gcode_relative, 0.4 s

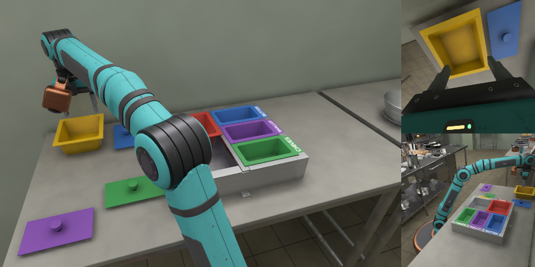R 824 342 140, 0 -1 -100, -10 -100 1, 86. Camera -59 189 585, 79 -25 -57, -31 -95 -1

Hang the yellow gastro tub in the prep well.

G91 G1 X4.3 Y11.0 Z-29.8 A0.2 B-0.4 C2.0 S85.9
